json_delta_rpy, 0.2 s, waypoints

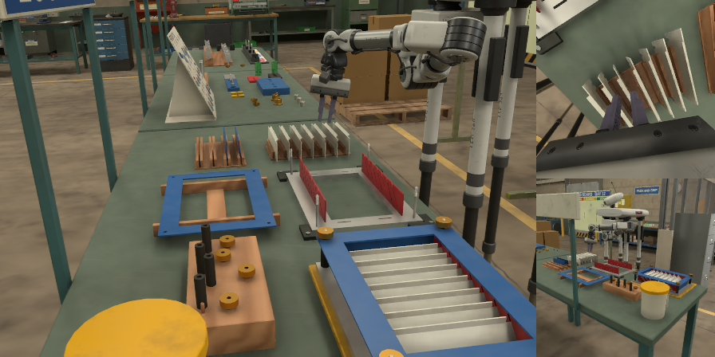R 546 45 117, 15 -4 -99, 95 -26 15, 18. Base. Camera 881 1482 488, -10 -93 -36, -99 12 -3

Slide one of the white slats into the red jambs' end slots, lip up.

{"arm": {"position": {"x": 2.5, "y": -20.5, "z": 0.0}, "rotation": {"roll": -0.2, "pitch": -0.5, "yaw": 9.7}}, "base": {"forward": 0.2, "left": -0.1, "turn_left": 0.0}}
